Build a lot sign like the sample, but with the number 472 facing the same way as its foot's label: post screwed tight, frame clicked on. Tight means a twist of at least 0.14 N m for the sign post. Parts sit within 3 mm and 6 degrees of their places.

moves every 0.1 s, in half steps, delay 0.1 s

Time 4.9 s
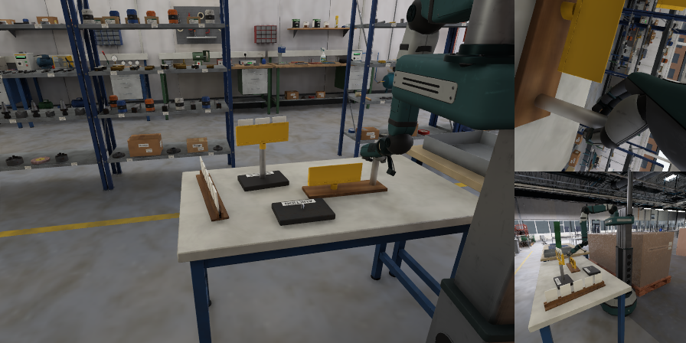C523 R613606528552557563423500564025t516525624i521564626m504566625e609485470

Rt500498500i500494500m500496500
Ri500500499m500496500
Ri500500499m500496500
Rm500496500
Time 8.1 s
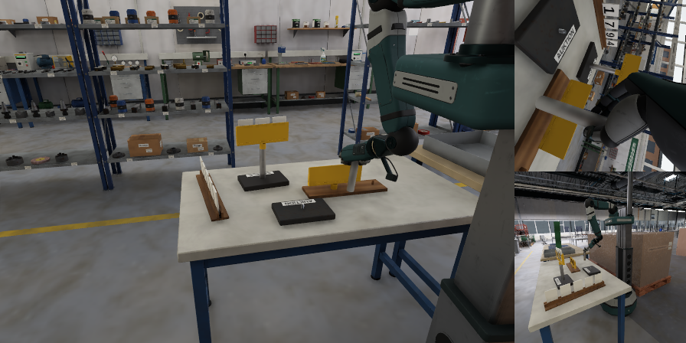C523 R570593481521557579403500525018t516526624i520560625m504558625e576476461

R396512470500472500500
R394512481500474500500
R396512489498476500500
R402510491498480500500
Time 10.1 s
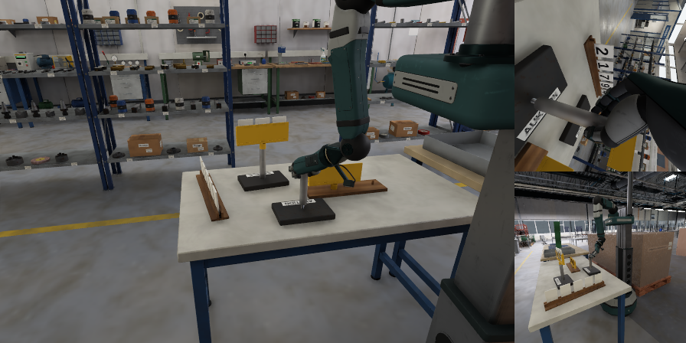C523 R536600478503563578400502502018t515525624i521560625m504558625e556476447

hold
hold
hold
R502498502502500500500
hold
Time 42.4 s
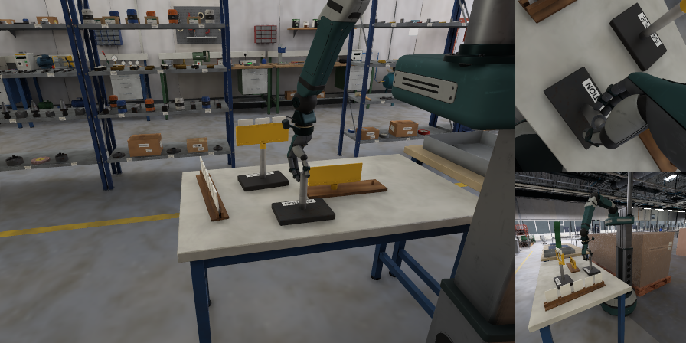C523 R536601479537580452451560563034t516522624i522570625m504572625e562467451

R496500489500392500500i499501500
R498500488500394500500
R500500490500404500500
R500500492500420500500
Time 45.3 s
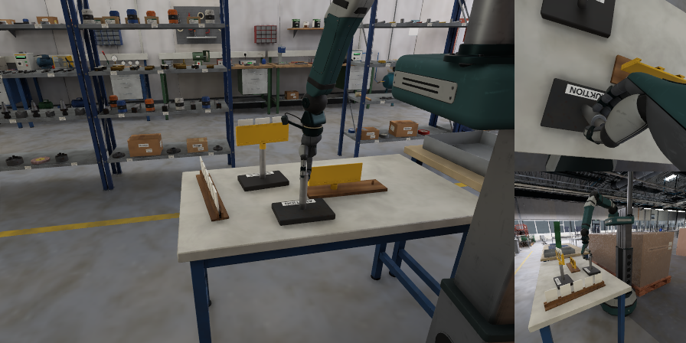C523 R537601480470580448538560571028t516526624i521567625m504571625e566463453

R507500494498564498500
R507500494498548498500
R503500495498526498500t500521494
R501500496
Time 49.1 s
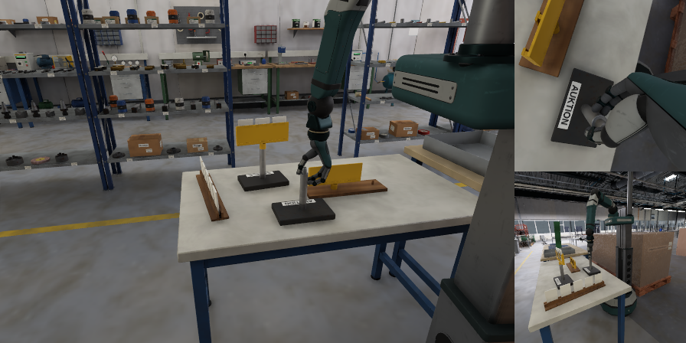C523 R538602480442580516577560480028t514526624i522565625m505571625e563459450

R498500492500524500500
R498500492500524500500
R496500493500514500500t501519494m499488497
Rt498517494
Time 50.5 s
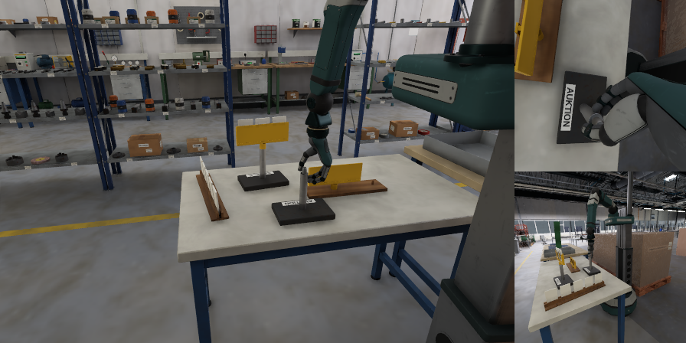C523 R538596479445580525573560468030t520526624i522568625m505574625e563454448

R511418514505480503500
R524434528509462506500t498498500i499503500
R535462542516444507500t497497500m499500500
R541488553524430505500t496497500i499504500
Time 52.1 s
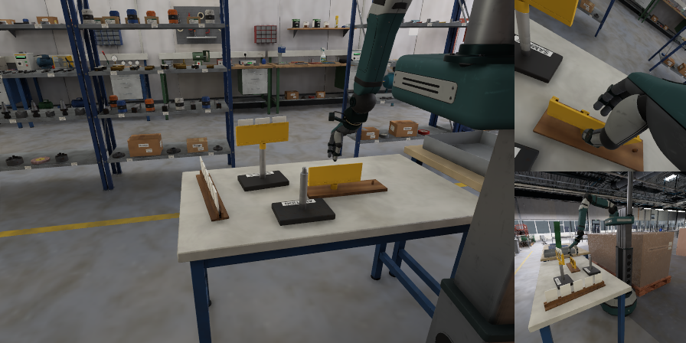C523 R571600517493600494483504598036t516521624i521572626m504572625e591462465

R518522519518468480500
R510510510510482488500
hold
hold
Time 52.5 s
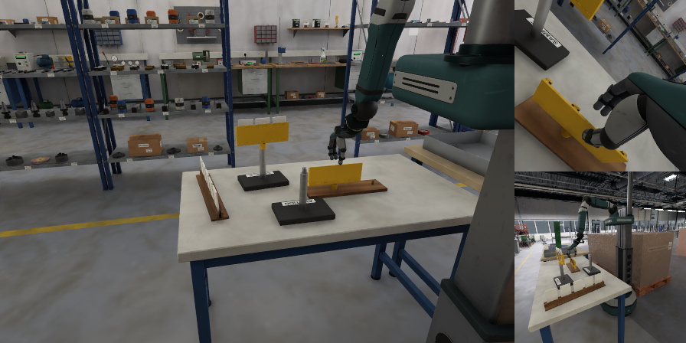C523 R573602519501600500472500596036t516521624i521572626m504572625e591466466

R500500500
R500502500t500504500i500494499m500496500
R500510500
R500520500t500504500i500494500m500496500
R500528502t499504500i500496500m500496500
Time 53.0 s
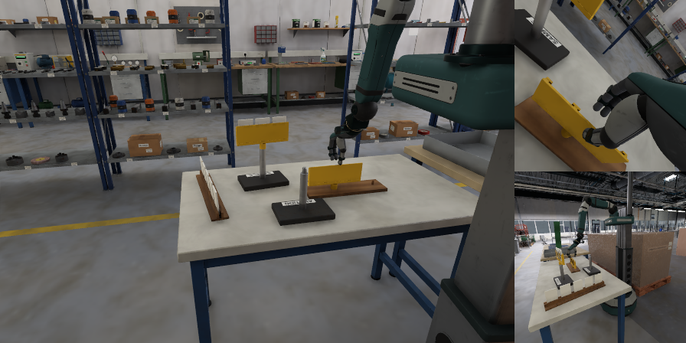C523 R573604519501600500472500596028t516525624i521567625m504568625e591468466

R500532502i500497500m500496500
R502530500t500503500i500495500m500496500
R502522500t500504500m500496500
R500510500i500496500m500496500
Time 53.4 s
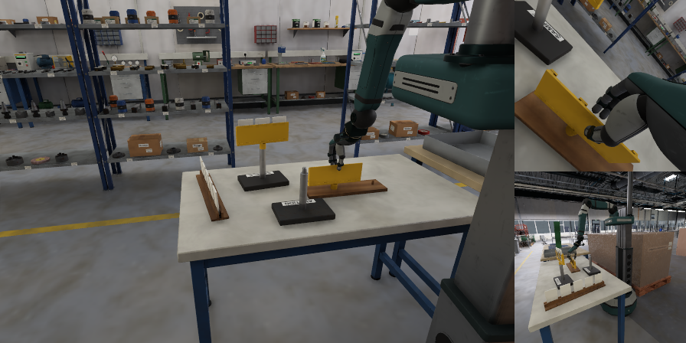C523 R573610519501600500472500596021t515528624i521563625m504564625e591474467

Rt500504500i500495500m500496500
Rt500504500i500495500m500496500
Rt500504500i500495500m500496500
Rt500504500i500495500m500496500
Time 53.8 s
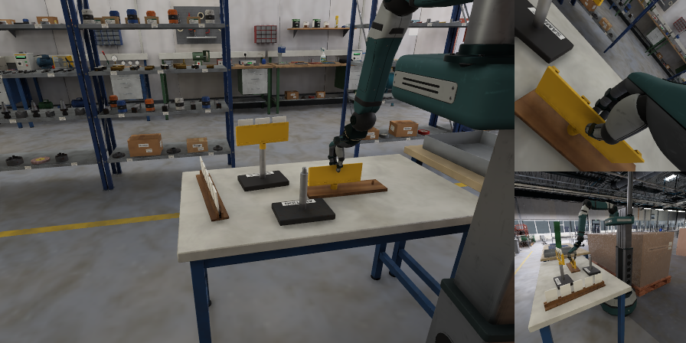C523 R573611519501600500472500596010t515533624i521557625m504559625e591474467

Rt500504500i500495500m500496500
Rt500504500i500495500m500495500
Rt500504500m500495500
Rt500499500i500499499m500495500
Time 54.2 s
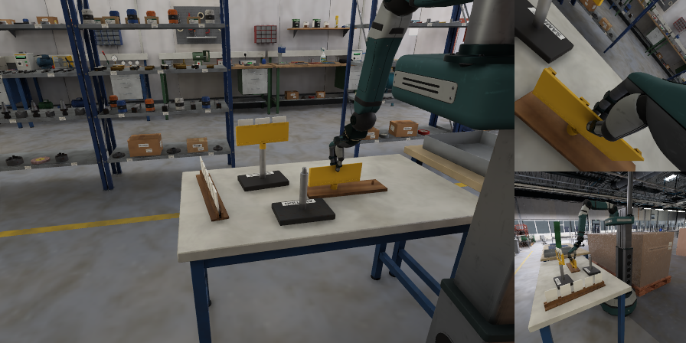C523 R573611519501600500472500596003t515536624i521553626m504554625e591474467

Rt500506498i499495498m501500499
Rt501513495i499491496m501499498
R500502500t502520492i499488495m501497497
Rt502518494
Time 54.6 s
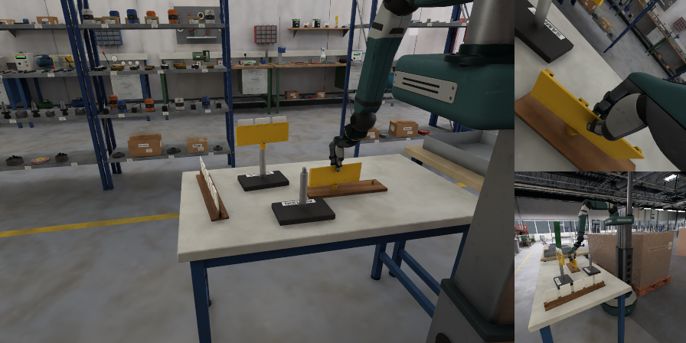C523 R573611519501600500472500596000t515537624i521552625m504554625e591474467

Rt502516494i499488495m500495498
hold
hold
R500480500
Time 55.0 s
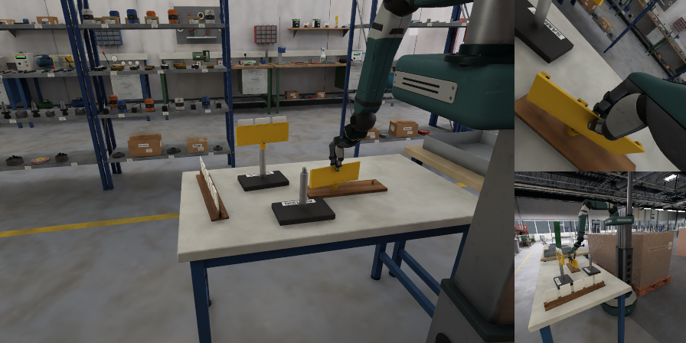C523 R573611519501600500472500596000t515538624i521551625m504554625e591474467

R500460498
R495444495
R485436489500498500500
R466430474500492500500
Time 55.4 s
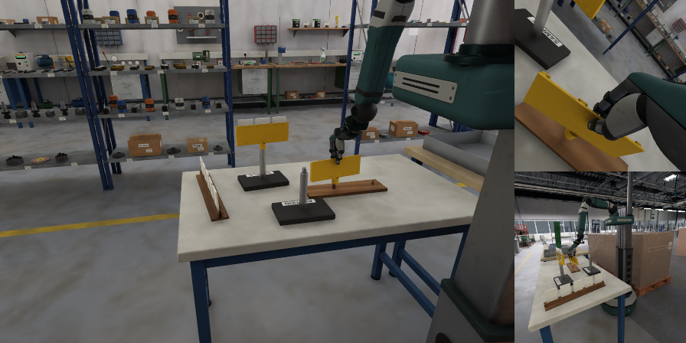C523 R571600518501600500471500596000t515538624i521552625m504554625e591463465

R448428457500488500500
R438428445500484500500
R434432438498482500500
R433434432498482500500
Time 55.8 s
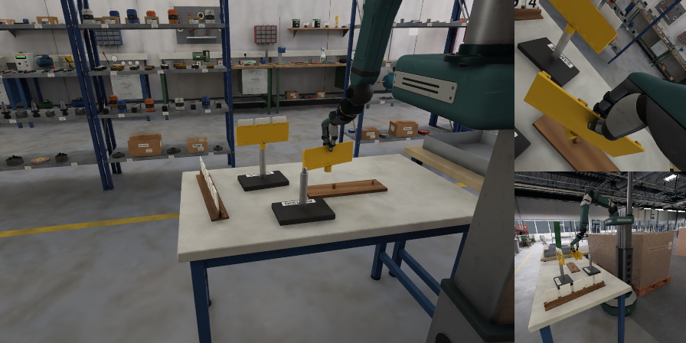C523 R559584507501600501461500592000t515538624i521552625m504554625e584448458

R432436428498482500500
R435440423498480500500
R437446419498480500500
R441454420498480500500t503516494
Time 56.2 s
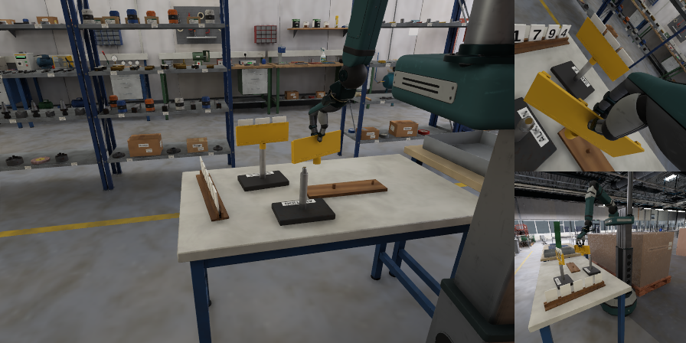C523 R546571491501600500448500585000t515538624i521552625m504554625e577434447

R450466426498482500500
R464488442498486500500
R476506462498490500500
R486508480
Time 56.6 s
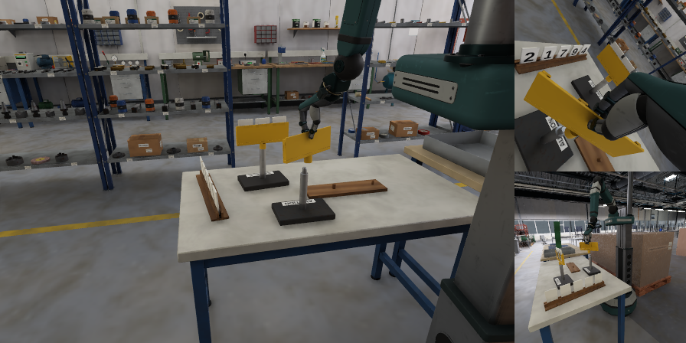C523 R538568479501600500439501579000t515538624i521552625m504554625e572430440

hold
hold
hold
R502506498507500505500
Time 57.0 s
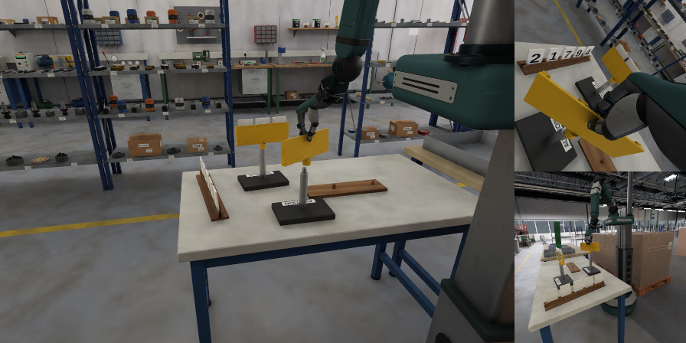C523 R537568478500600500439500579000t515538624i521552625m504554625e571430440

R502510498512498510500
R502512500510500508500
R502514500505500503500
R500514500502500502500
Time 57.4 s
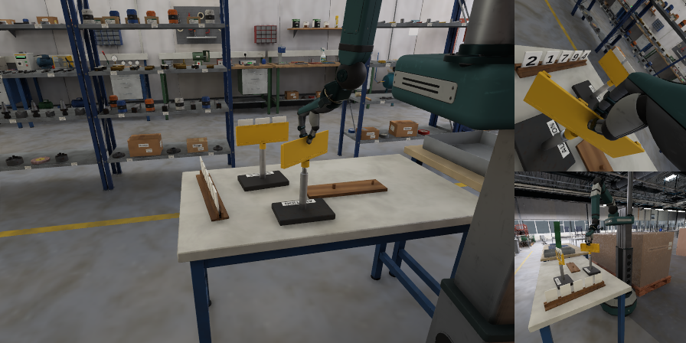C523 R537571478496600506439493579000t515538624i521552625m504554625e570434442

R500512500
R500514500
R500514500
R500514500
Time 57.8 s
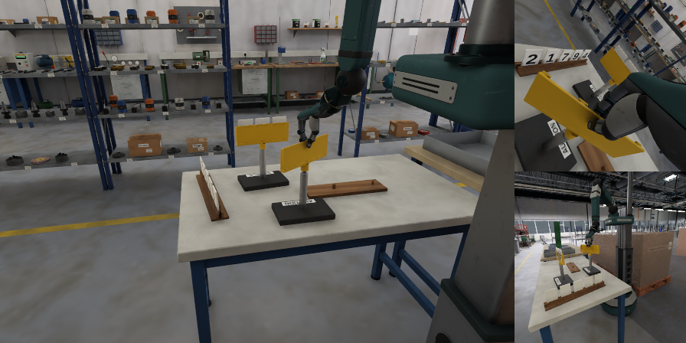C523 R537574478496600507439492579000t515538624i521552625m504554625e569437443

R500510500
R500504500
hold
hold
R502498500497508505500
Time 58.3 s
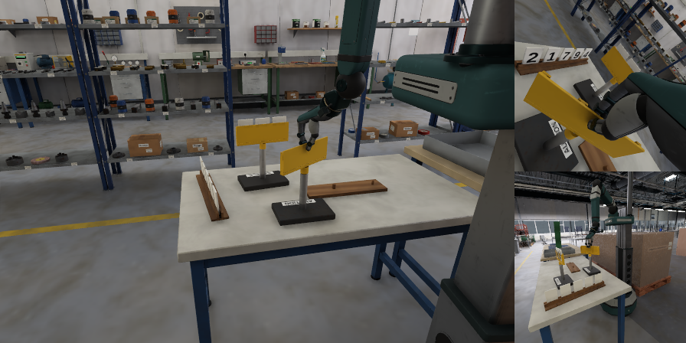C523 R537576478496600507439492579000t515538624i521552625m504554625e568438444

R502498502492516512500t504516494m500494497
R502496502489524517500
R504496501486530521500
R506498501487534525500
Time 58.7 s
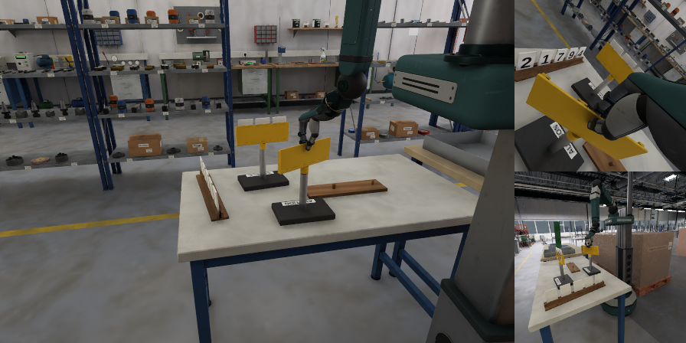C523 R537575478486599502451492587000t516538624i521552625m504553624e569439445

R504500499488536529500
R504500499490534531500m500497498
R504500499491530528500
R504500499495524524500
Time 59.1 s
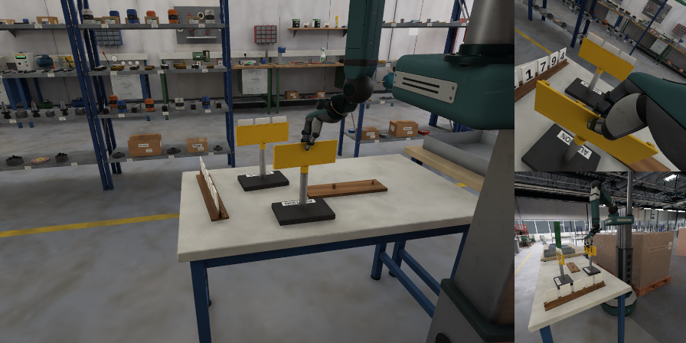C523 R538575478463593499480492598000t516538624i521552626m504553624e569442447

R502500500495516517500
R500500500498508509500
hold
hold
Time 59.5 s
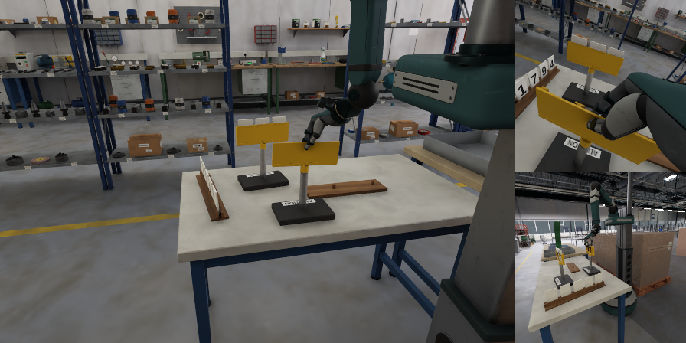C523 R538575478456590501488493599000t516538624i521552626m504553623e569443448

hold
R500500498500500502500
R498500498
hold
hold
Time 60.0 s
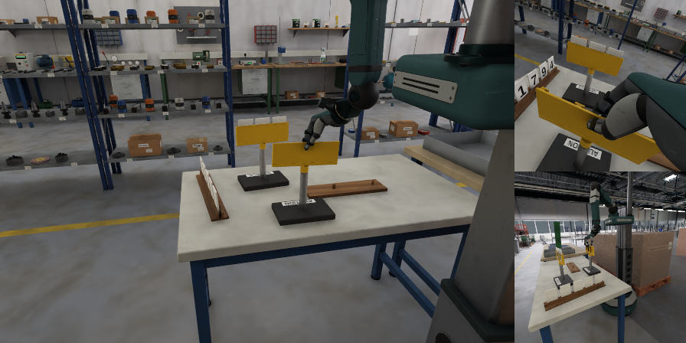C523 R537575478455589501488493599000t516538624i521552626m504553623e569443448

Rt502516494i499487494m501497500
hold
R500498498500498500500
R498500498501494494500
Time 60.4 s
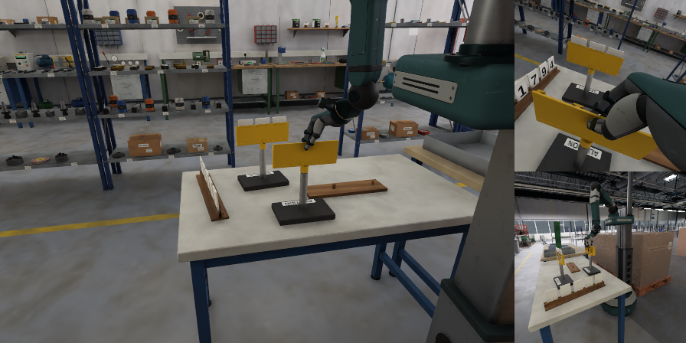C523 R538575478456590501487493599000t516538624i523551625m505554625e569443448

R496500499502490489500
R498502498502492491500
R498502500
R500504500i497488495m500495497
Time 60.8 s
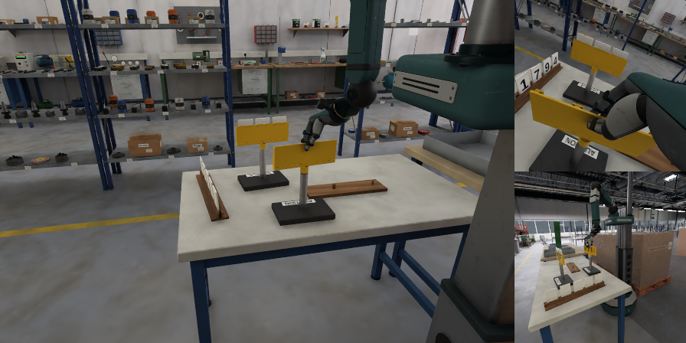C523 R537576478461592500482492598000t516538624i523551625m505554625e569443447

R500506498
R500506498
hold
hold
R500498500499504504500
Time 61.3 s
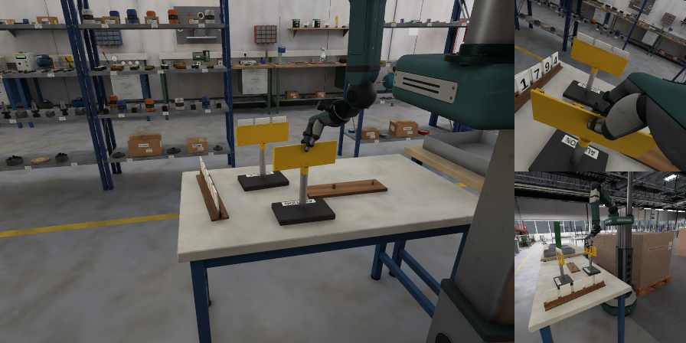C523 R537576478461592500482492598000t516538624i523551625m504554625e569443447

R500494500498508509500
R502496500497512513500
R504498497497512515500
R502500498498508511500
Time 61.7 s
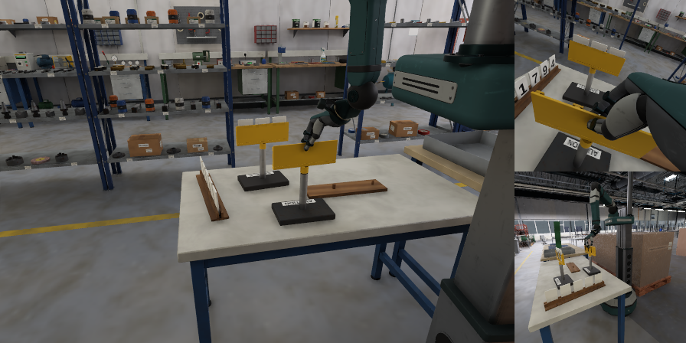C523 R537576478453588502490493599000t516538624i523551626m504553624e569444448

R500502500
R498506500
R500508500
hold
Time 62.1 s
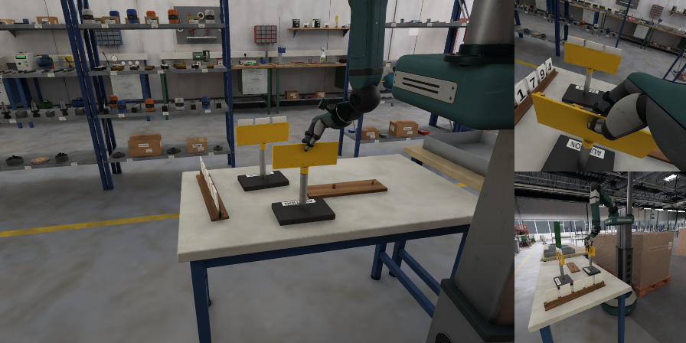C523 R537576478452588502492493599000t516538624i523552626m504553624e569446449

R500504498
hold
hold
R500508500t503519492i497485493
R500512500t504524489i496481491m500493497
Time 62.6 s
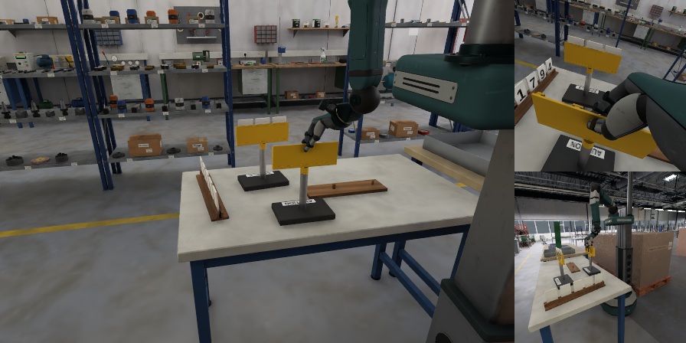C523 R537577478452587502492493599000t517538624i523551625m504553624e568446449

R500516498t503525489
R500520498i495481490
R500524500t501525489i496482491
R500526500
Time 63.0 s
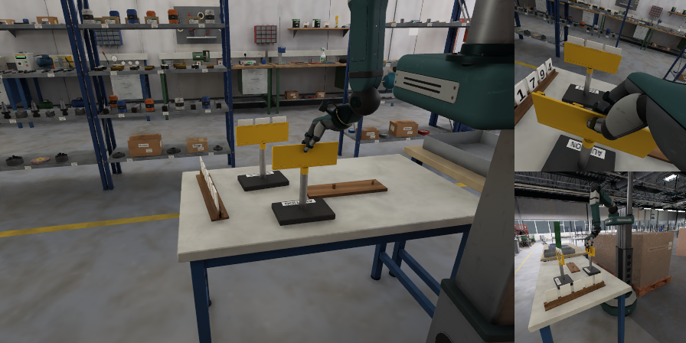C523 R537577478451587503492492599000t517539623i522552625m504553624e568447449

R500524500
R500522500
R500522500
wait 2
R500516500
R500510500
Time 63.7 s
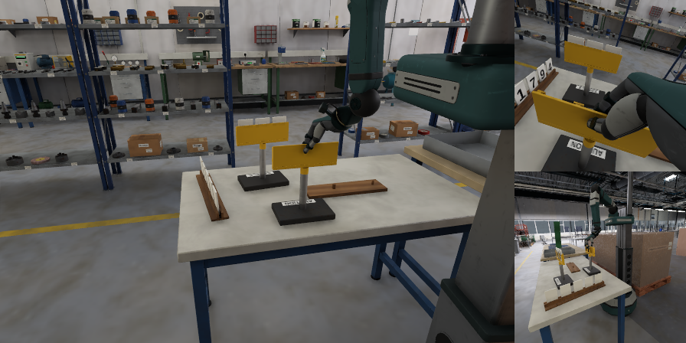C523 R537578478451587503492492599000t517539623i521552625m504554624e568448449

R500504500
R500496500
R500492500500500500500
R500490500
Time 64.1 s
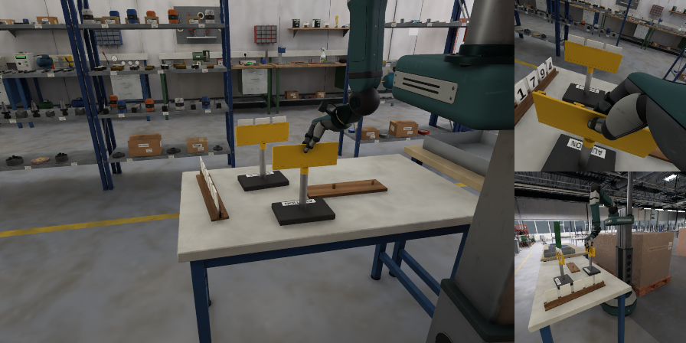C523 R537577478452587502492493599000t516539623i520552626m504554625e568447449

R502490500
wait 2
Rt503519492i499485494m501494497
R500490500t501507498i500495498m500498499
Rt500499500i501501500m500501500
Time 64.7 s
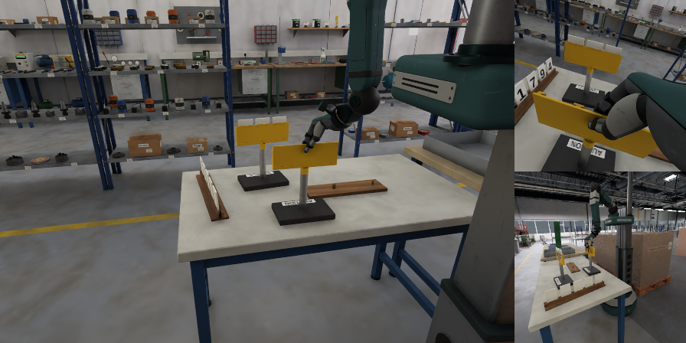C523 R537577478451587502492493599000t515539624i519552626m504554625e568446449

R502486500t501497500i501503500m499504500
R504470497t501496499i500506500m500506500
R502450498t501483500i500521499m500517500
R502424498t500483500i501518499
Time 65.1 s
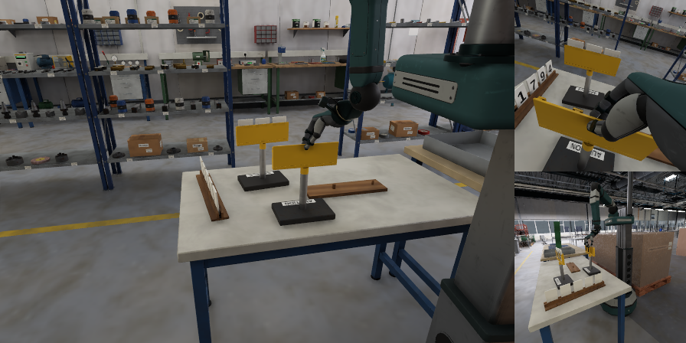C523 R537570478451587503492493599013t515532624i520559626m504561625e570440446

R500408498t500489501i501513500
R500418498
R500438500
R500468500
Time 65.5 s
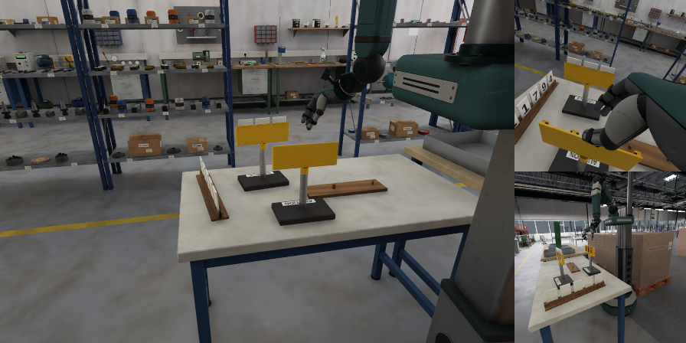C523 R537554478451587503492493599036t515521624i521572625m504572625e577423437

R500490500
hold
hold
hold
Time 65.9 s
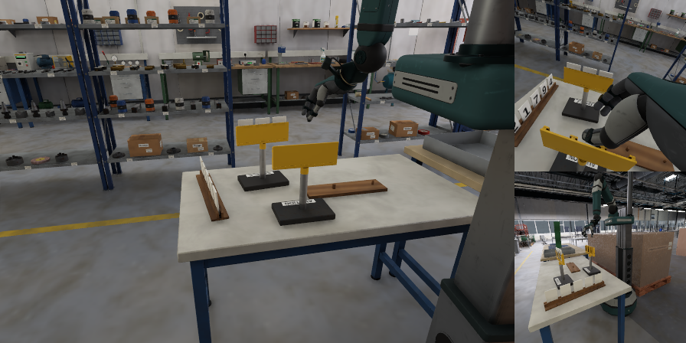C523 R538551478451587502492493599036t515521625i521572626m504572625e578422436

B500500504
B500500510
B500500517
B500500523
R498500498 B500500530
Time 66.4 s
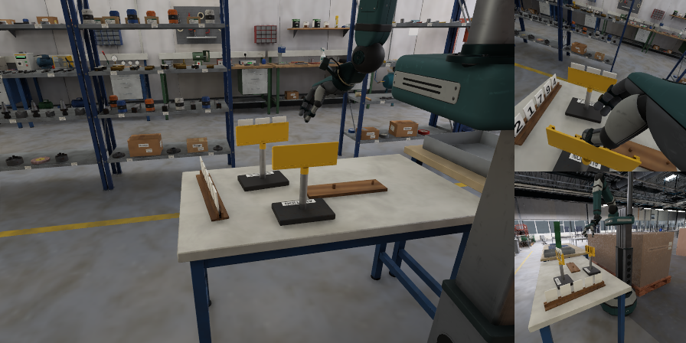C523 R533551474451587500487493599036t515521625i521572626m504572625e574422434

B500500537
B500500543
B500500548
B500500553
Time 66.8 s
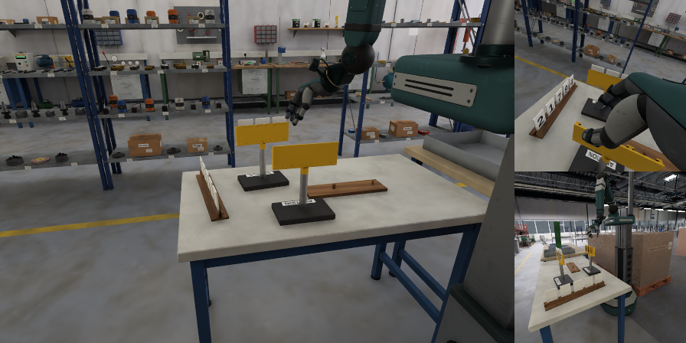C523 R519551463452587494475493596036t515521625i521572626m504572625e566422428

B500500558
B500500564
R500500498 B500500568
B500500571
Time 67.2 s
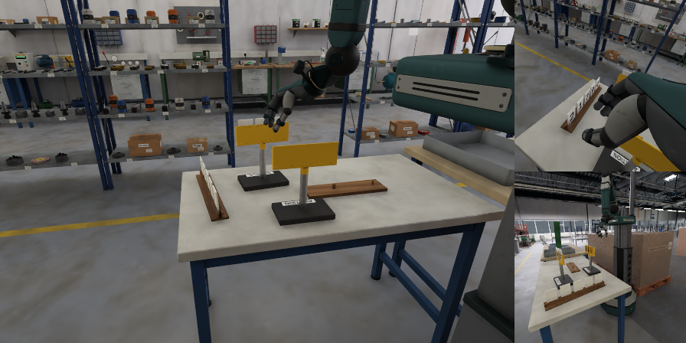C523 R503551443454587484457493590036t515521625i521572626m504572625e556422418

B500500575
B500500577
B500500580
B500500582
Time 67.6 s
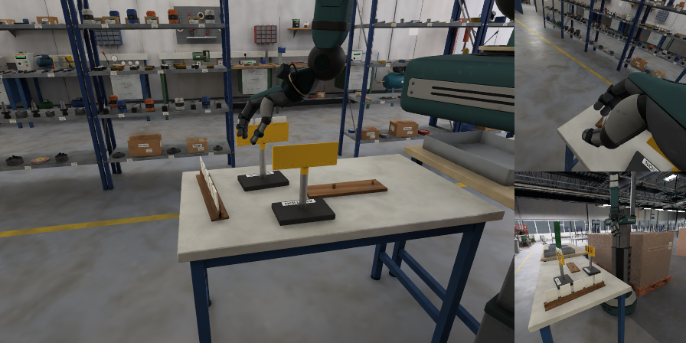C523 R489551415459587474437493577036t515521625i521572626m504572625e546422403

B500500583
B500500584
B500500584
B500500582
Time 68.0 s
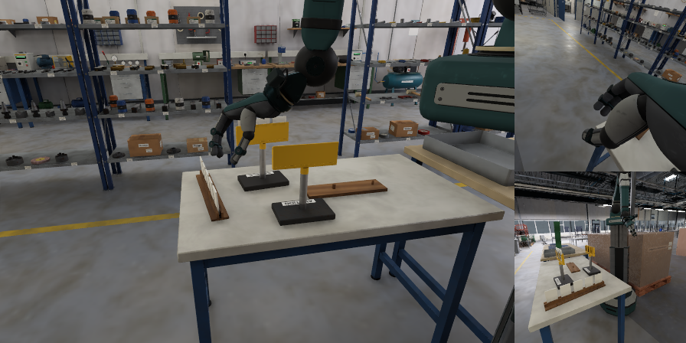C523 R482551386466587465421493561036t515521625i521572626m504572625e540422385

B500500582
B500500581
B500500578
B500500576
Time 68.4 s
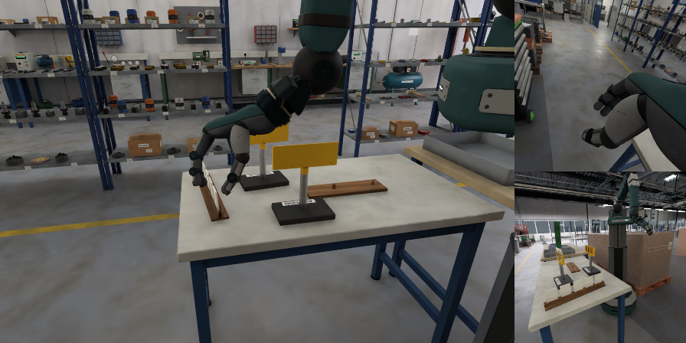C523 R483551349476587457407493537036t515521625i521572626m504572625e539422366

B500500572
B500500568
B500500563
B500500560
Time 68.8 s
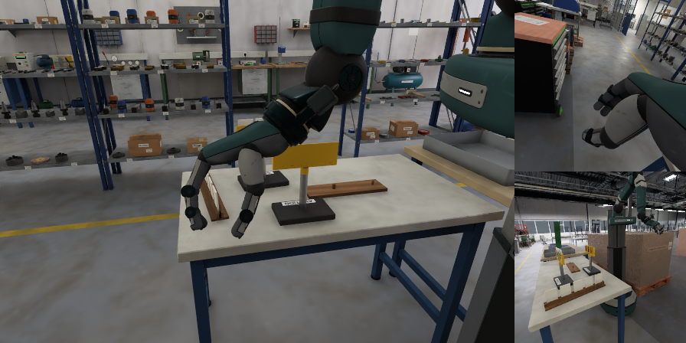C523 R490551322486587453402493517036t515521625i521572626m504572625e541422350

B500500554
B500500548
B500500542
B500500536
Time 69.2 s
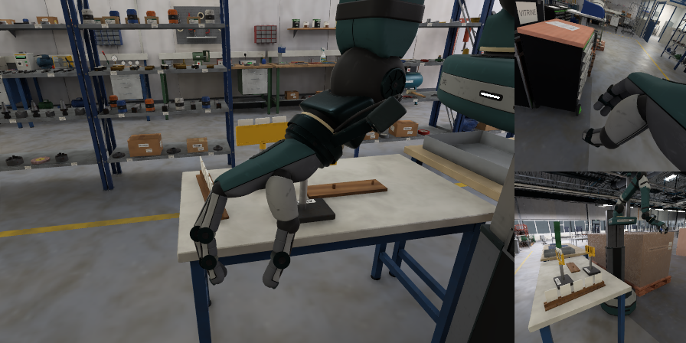C523 R498551305492587452400493503036t515521625i521572626m504572625e545422339

R498500502 B500500530
B500500524
B500500518
B500500510
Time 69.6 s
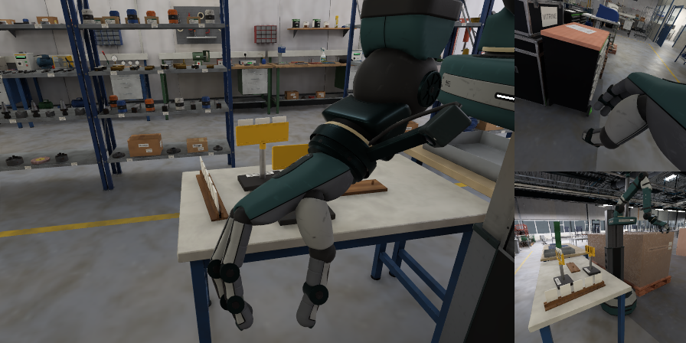C523 R504551295496587451400493494036t515521625i521572626m504572625e547422334

B501500503
B506500496
B515500490
B526500482
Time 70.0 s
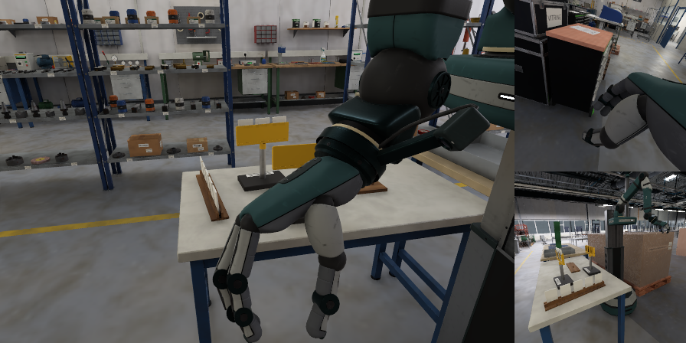C523 R502551295496587451400493495036t515521625i521572626m504572625e544422334

B537499476
R494502501 B545499470
B552499467
B558498462
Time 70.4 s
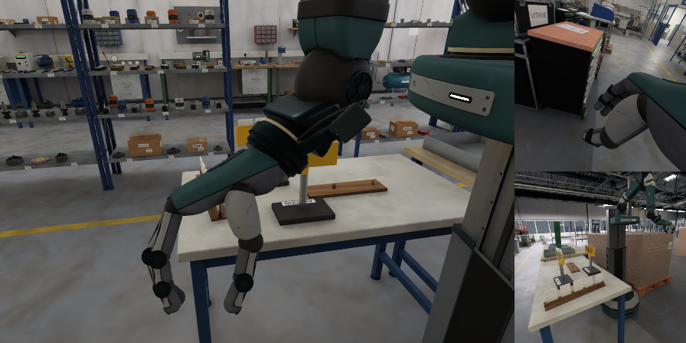C523 R476551306492587452400493503036t515521625i521572626m504572625e522422341

R498500502 B563498459
B566497458
B566497457
B566497459
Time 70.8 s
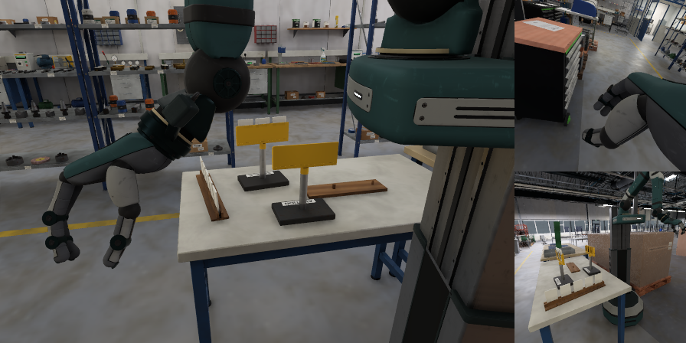C523 R440551326486587454402493516036t515521625i521572626m504572625e491422354

R502498500500500500500 B564498461
B559498463
B553498465
B547498470
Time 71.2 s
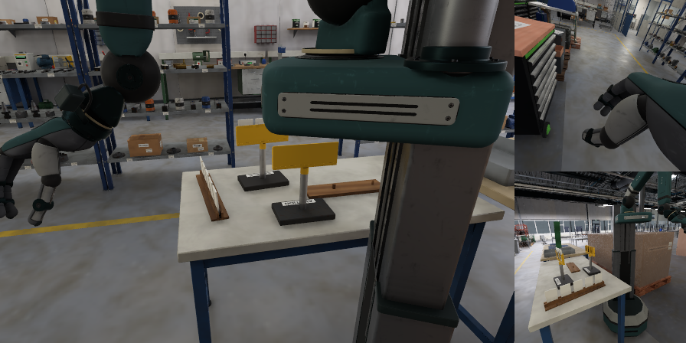C523 R410551347481587455404493528036t515521625i521572626m504572625e464422369

B538499477
B529499483
R504498497 B518500489
B508500496
